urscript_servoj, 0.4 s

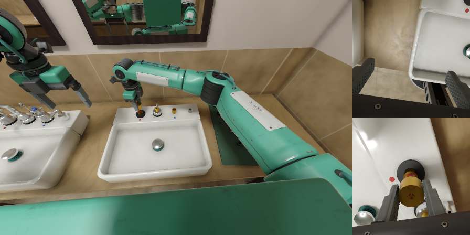R joints 85 -8 -86 63 84 -92 -8, 606 170 171, 0 0 -100, 98 -19 0, 35. L joints 102 68 -77 122 -73 108 -123, 446 334 351, 0 0 -100, 0 -100 0, 110. Torso joints 643. Base. Camera 132 -3 629, 63 -5 -77, -8 -100 0
servoj([1.4871, -0.1400, -1.4997, 1.1008, 1.4593, -1.6081, -0.1456]) # right
rq_move(174) # right
servoj([1.7812, 1.1846, -1.3447, 2.1225, -1.2768, 1.8859, -2.1498]) # left
rq_move(0) # left
set_torso([0.643])
set_base([0.000, 0.000, 0.0000])

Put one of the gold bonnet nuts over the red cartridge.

servoj([1.4746, -0.1452, -1.5057, 1.0950, 1.4499, -1.5984, -0.1461]) # right
rq_move(196) # right
set_base([0.000, 0.000, 0.0003])
